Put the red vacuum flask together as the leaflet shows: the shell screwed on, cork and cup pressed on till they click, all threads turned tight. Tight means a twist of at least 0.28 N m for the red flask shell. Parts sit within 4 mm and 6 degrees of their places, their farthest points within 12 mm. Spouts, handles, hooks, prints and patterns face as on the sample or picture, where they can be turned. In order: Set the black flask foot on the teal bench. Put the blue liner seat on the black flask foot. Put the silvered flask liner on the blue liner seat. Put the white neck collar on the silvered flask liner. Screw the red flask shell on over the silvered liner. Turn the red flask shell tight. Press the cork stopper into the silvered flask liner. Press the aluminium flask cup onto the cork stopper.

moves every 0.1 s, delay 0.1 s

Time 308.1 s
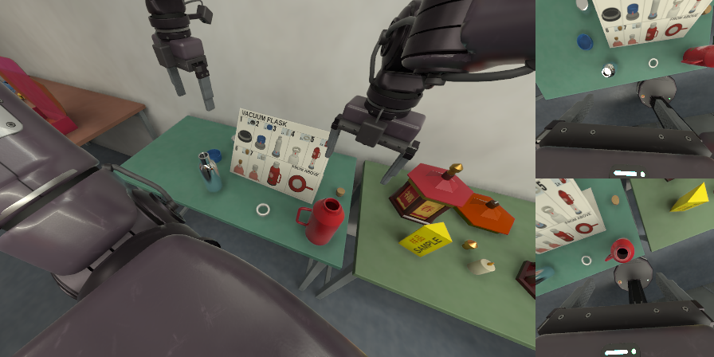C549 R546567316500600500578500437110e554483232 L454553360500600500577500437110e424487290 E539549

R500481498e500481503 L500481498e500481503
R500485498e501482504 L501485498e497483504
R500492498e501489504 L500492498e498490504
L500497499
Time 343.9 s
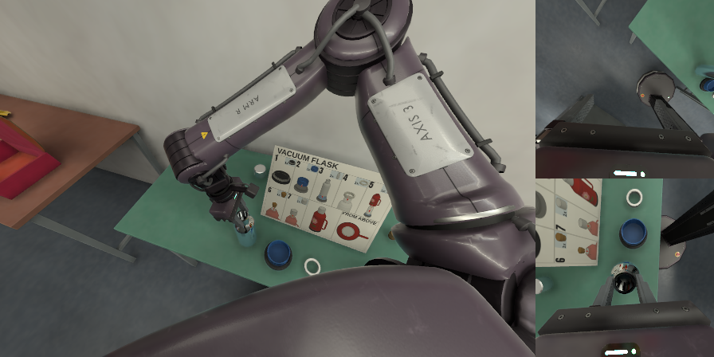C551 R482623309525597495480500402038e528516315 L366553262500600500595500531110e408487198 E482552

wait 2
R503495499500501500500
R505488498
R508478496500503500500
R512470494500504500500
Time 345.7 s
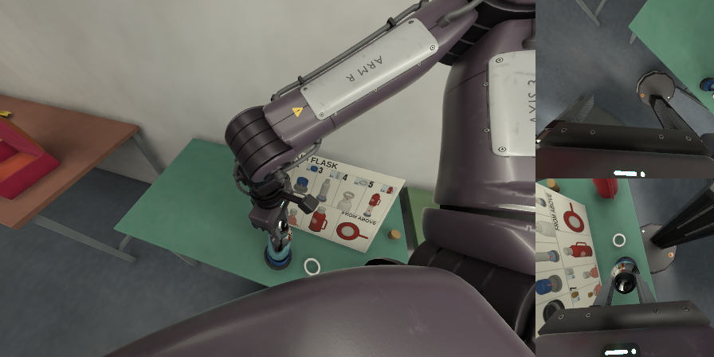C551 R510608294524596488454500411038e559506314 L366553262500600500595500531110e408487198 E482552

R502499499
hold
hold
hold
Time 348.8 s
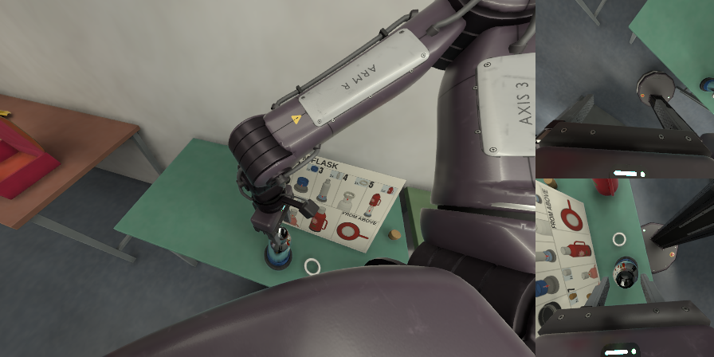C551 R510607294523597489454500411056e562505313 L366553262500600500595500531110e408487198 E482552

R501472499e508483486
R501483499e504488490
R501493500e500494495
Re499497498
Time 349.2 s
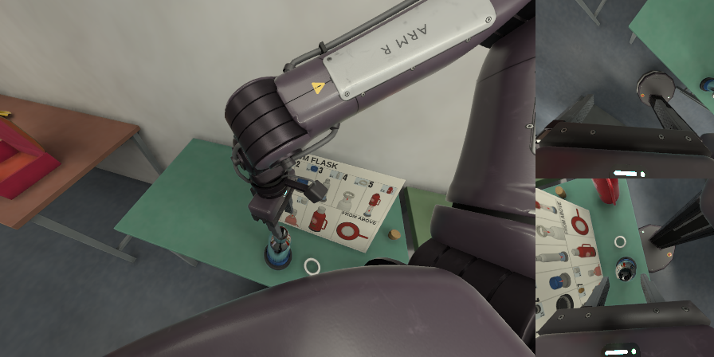C551 R510596294523597489454500411056e564499308 L366553262500600500595500531110e408487199 E482552

hold
hold
hold
B500501495
B499503486
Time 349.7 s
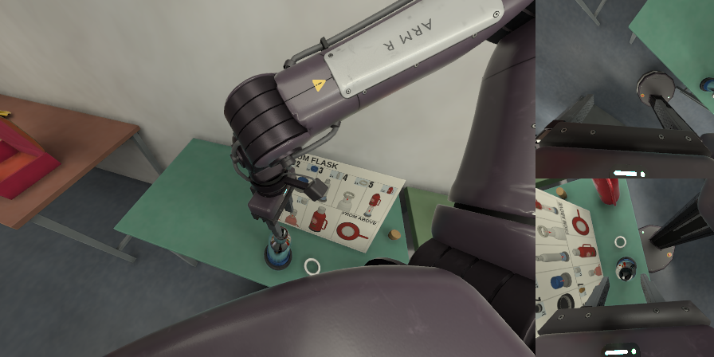C551 R510596294523597488454500411056e564499308 L366553262500600500595500531110e407487199 E482552

B499505476
B499507466
B499510457
B498511450
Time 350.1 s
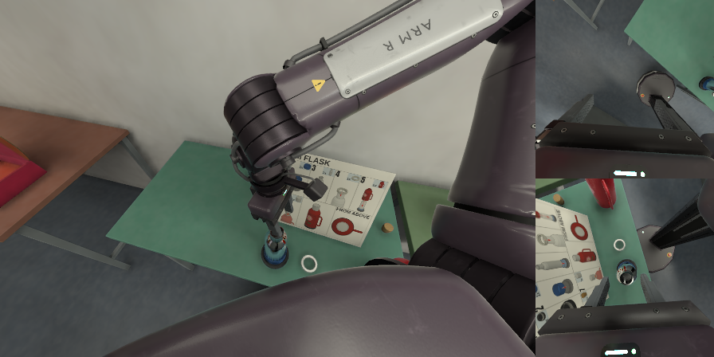C551 R510596294523597488454500411056e565499307 L366553262500600500595500531110e406487200 E482552

B498513443
B498514436
B498515430
B498516426
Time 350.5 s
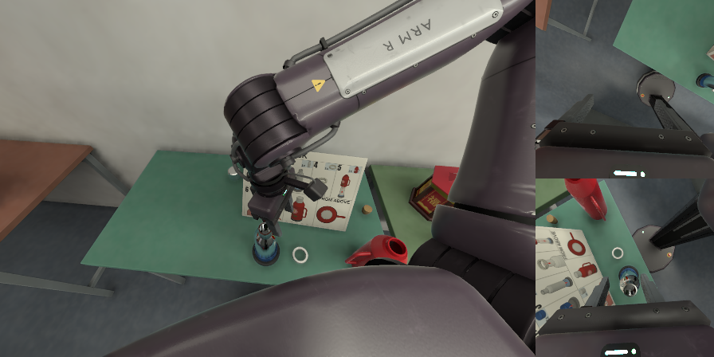C551 R510596294523597488454500411056e566499306 L366553262500600500595500531110e406487201 E482552

B498517423
B498517422
B498517422
B498517422
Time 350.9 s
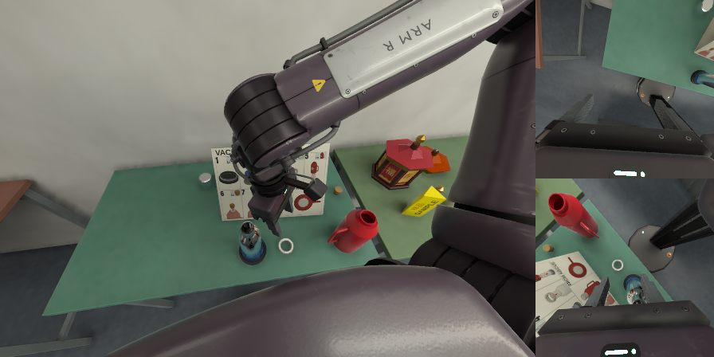C551 R510596294523597488454500411056e566499306 L366553262500600500595500531110e406487201 E482552

B498516423
B499516427
B499515432
B498514438
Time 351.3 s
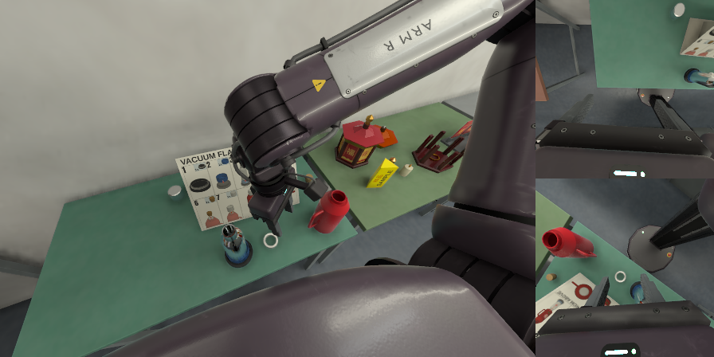C551 R510596294523597488454500411056e565499306 L366553262500600500595500531110e406487201 E482552

B498512444
B498510452
B499508460
B499507469
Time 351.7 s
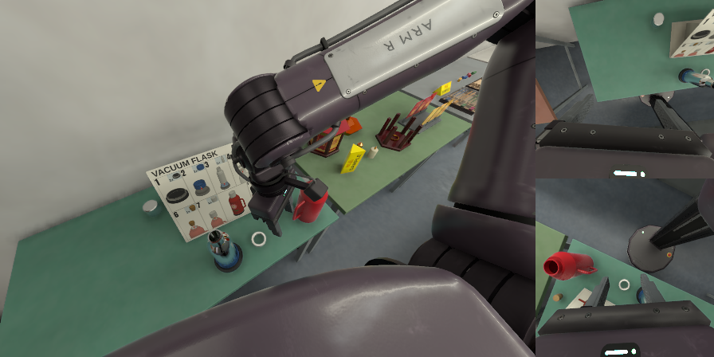C551 R510596294523597488454500411056e565499307 L366553262500600500595500531110e407487200 E482552

B499505478
B499502488
hold
hold
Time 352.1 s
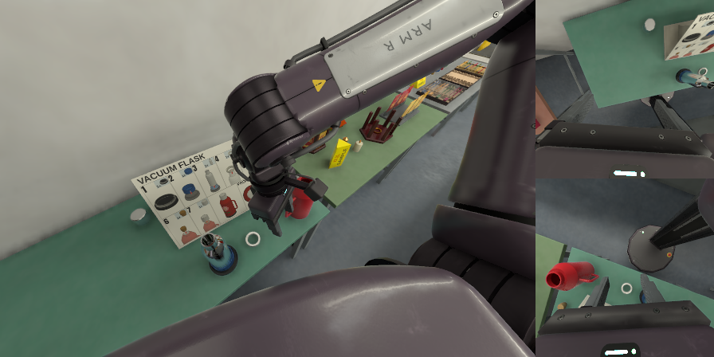C551 R510596294523597488454500411056e564499308 L366553262500600500595500531110e408487199 E482552

hold
hold
hold
R498494501500499501523
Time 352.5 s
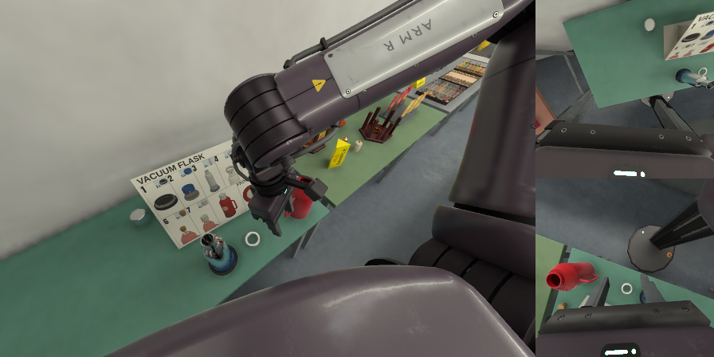C551 R510596294523597488454500411056e564499308 L366553262500600500595500531110e408487199 E482552

R494489503501498502500
R486491506502497503500
R479498509502495504500
R475511512503493506500
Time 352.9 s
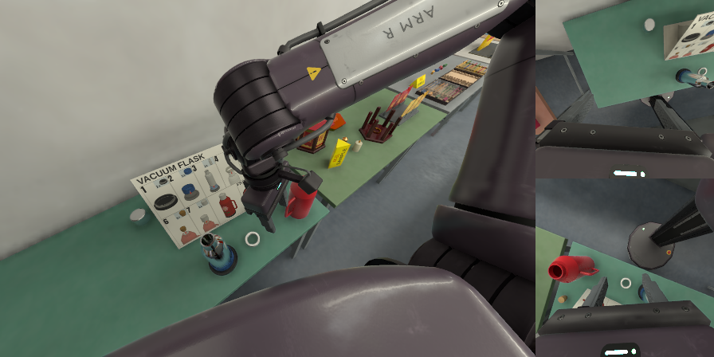C551 R503593297519598491459500409076e561498307 L366553262500600500595500531110e407487199 E482552

R474526513503493507500
R479540511502493507500
R485549509502493507500e480521517
R489553507502495506500
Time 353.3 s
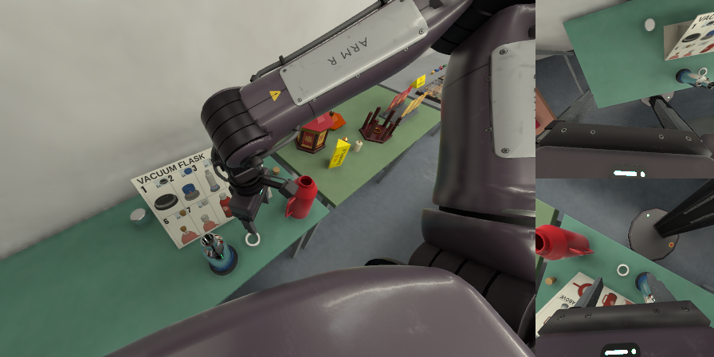C551 R494610302511599496469500405079e553505313 L366553262500600500595500531110e408487198 E482552

R491553505502496505500
R492554505502496504500
R492554506502496504500
R493554506501497504500e479533511
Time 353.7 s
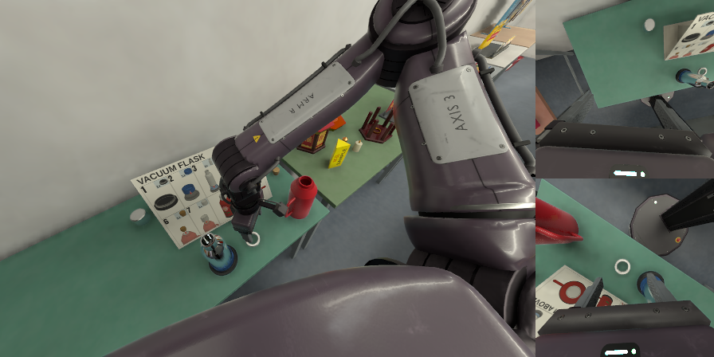C551 R489633305505600499475500403079e543518320 L366553262500600500595500531110e408487198 E482552

R494553505501497503500
R495550504501498503500
R495545503501498503500e490538508
R497532502e498535507
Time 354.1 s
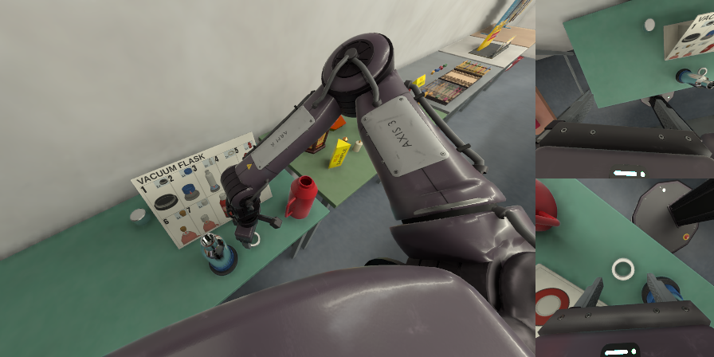C551 R486656307501600500479500402079e536534324 L366553262500600500595500531110e408487198 E482552

R499519501500499501500e503526505
R500508500e504514503
hold
hold
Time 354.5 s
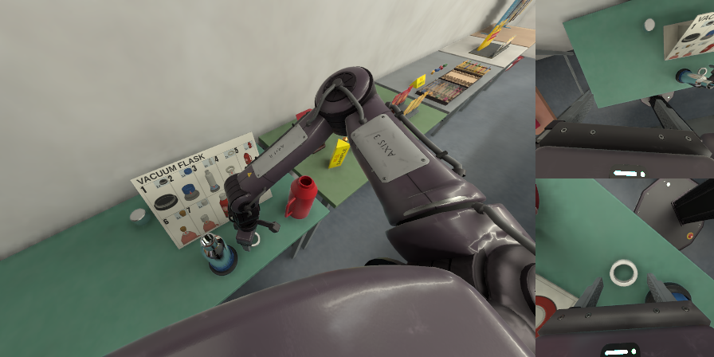C551 R485661307500600500480500402079e537541325 L366553262500600500595500531110e408487198 E482552

hold
hold
hold
R503505500
R505511501500500501500e505513502
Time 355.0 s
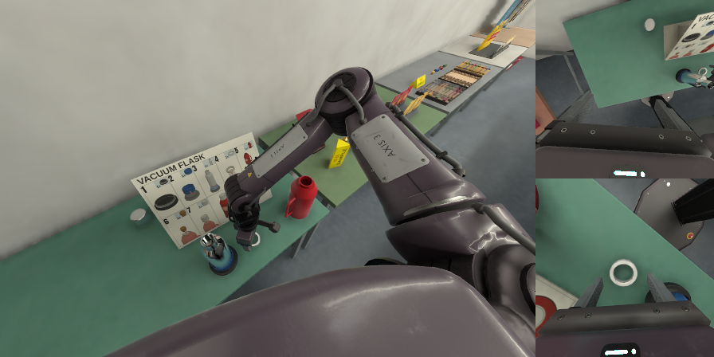C551 R485661308500600500480500402079e537541325 L366553262500600500595500531110e408487198 E482552

R505513500e508518503
R503512500e505517502
R501507500
hold
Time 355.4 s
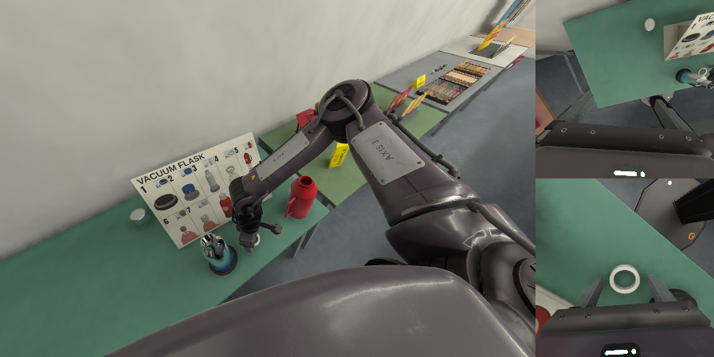C551 R486667308500600500480500402079e539548326 L366553262500600500595500531110e408487198 E482552

hold
hold
hold
hold
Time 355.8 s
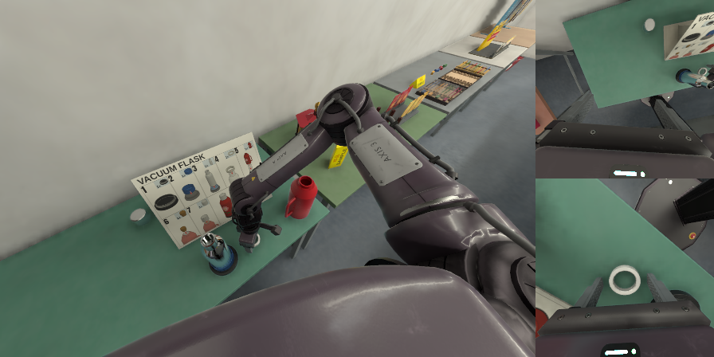C551 R486667308500600500480500402079e539548326 L366554262500600500595500531110e408487198 E482552

R502500500501500500484
R501500500501501500472e502506501
Re503506502
R502499500500500500500
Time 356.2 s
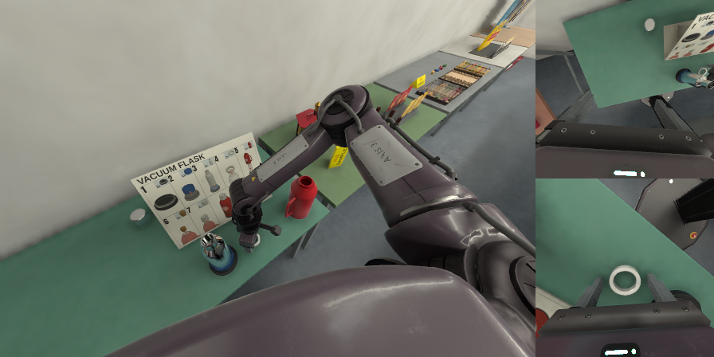C551 R486667308500600501479501402079e540549326 L366553262500600500595500531110e408487198 E482552

R501499499
hold
hold
hold
hold
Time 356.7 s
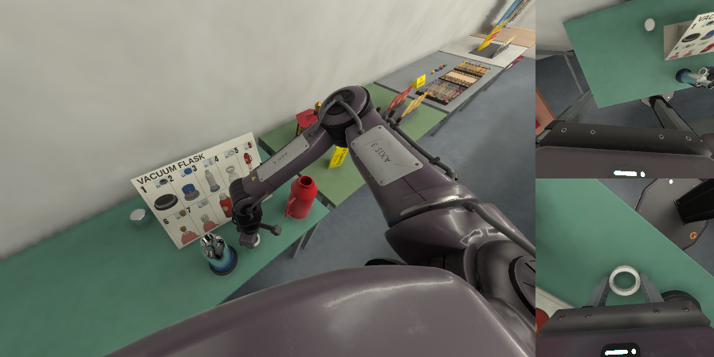C551 R486667308500600501479500402053e540549326 L366553262500600500595500531110e408487198 E482552

R501493499e505503500
R501485499e511502502
R501474499499500500500e509492501
R499462498e507482500
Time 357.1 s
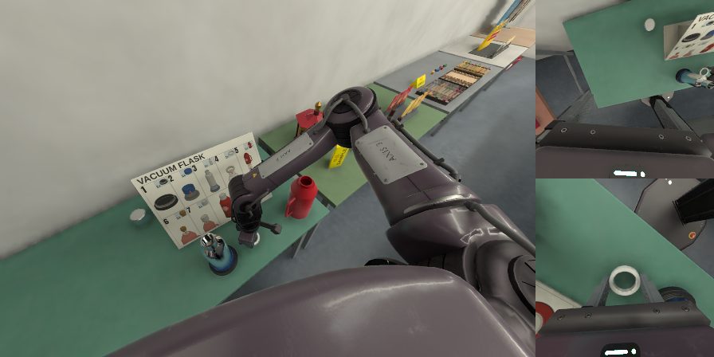C551 R486660308500600500479500402053e543548327 L366553262500600500595500531110e408487198 E482552

R498453497e507474499
R497449496
R494448495
R492449493e499465493
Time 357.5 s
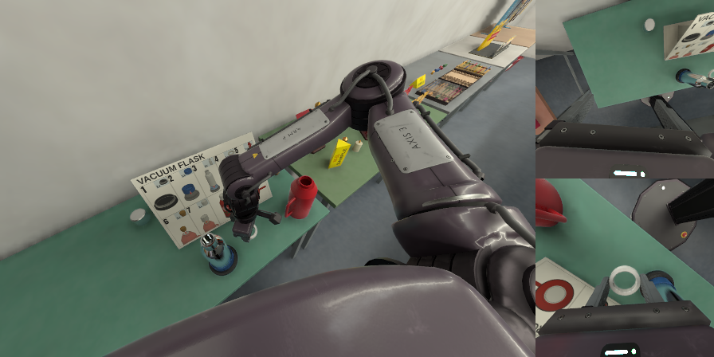C551 R483636306499600500479500402053e547535326 L366553262500600500595500531110e408487198 E482552

R490449492e496465491
R488450490
R484453487
R480456484e483472486
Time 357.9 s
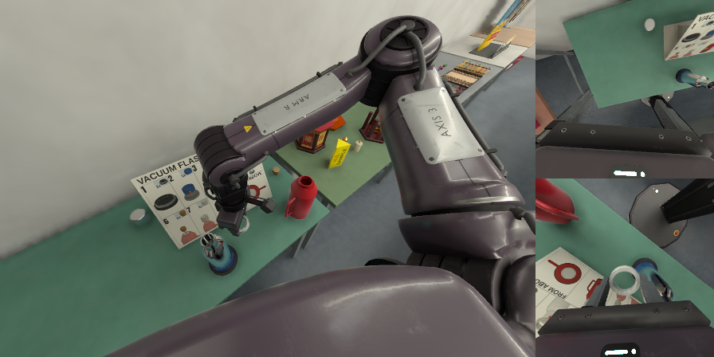C551 R478617302500600500479500402053e545522322 L366553262500600500595500531110e408487198 E482552

R475464481e476469482
R473474478e472474481
R473490478e470488486
R476504481
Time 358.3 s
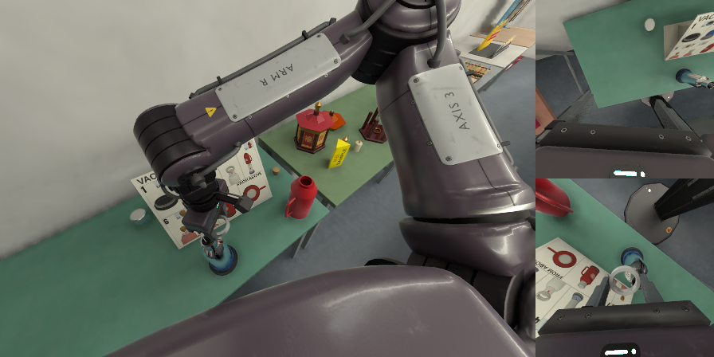C551 R466606293500600500479500402053e534511315 L366553262500600500595500531110e408487199 E482552

R485511487
R493511493
R499506497
R501502498
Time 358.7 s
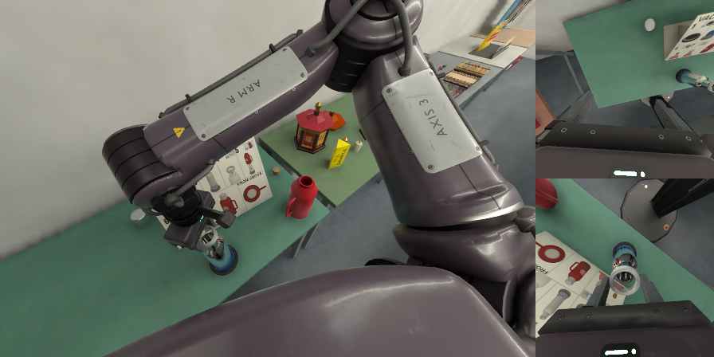C551 R462610290500600500479500402053e527514314 L366554262500600500595500531110e408487198 E482552

hold
hold
hold
hold
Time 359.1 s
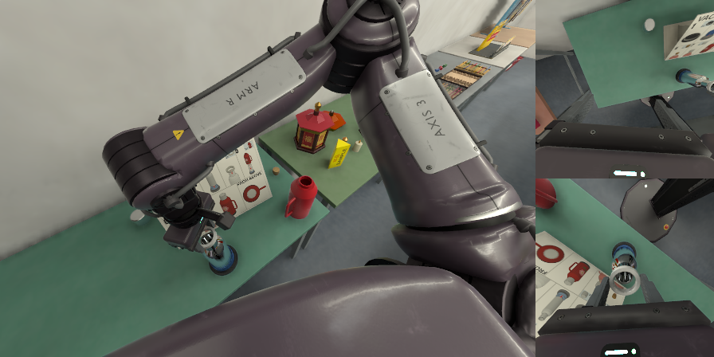C551 R461610289500600500479500402053e527514314 L366553262500600500595500531110e408487198 E482552

hold
hold
R502504499
R503510500501499500500
R502513500
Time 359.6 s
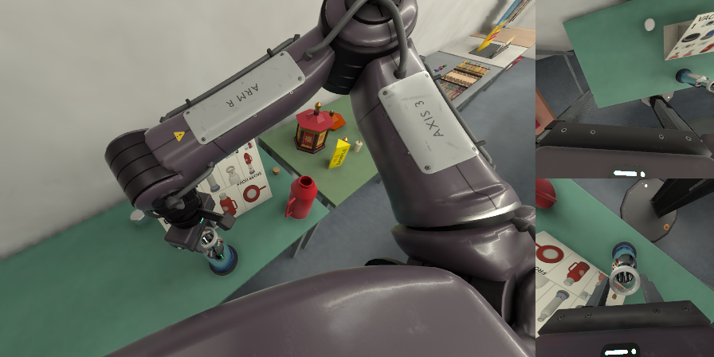C551 R462613290500600500480500402053e526515314 L366553262500600500595500531110e408487198 E482552

R501514499
R502515499
R502515499
R501513499
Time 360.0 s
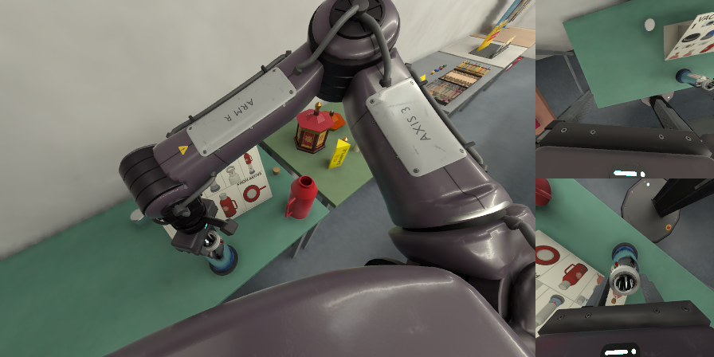C551 R462619290500600500480500402053e525519315 L366553262500600500595500531110e408487198 E482552

R501511499
hold
R502501500
hold
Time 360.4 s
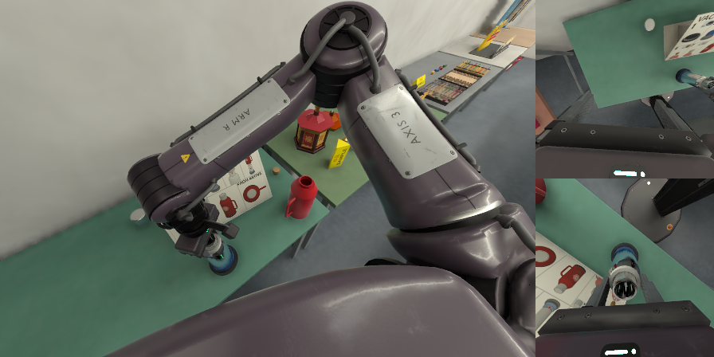C551 R462622290500600500480500402053e524520315 L366553262500600500595500531110e408487198 E482552

hold
R501500499500500500519
hold
hold
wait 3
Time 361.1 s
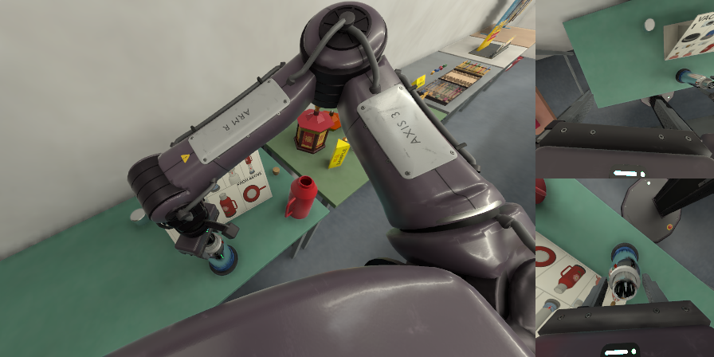C551 R462622290500600500480500402072e523520315 L366553262500600500595500531110e408487198 E482552

hold
hold
R504493501
R507485503500498501500
R512473506500495501500
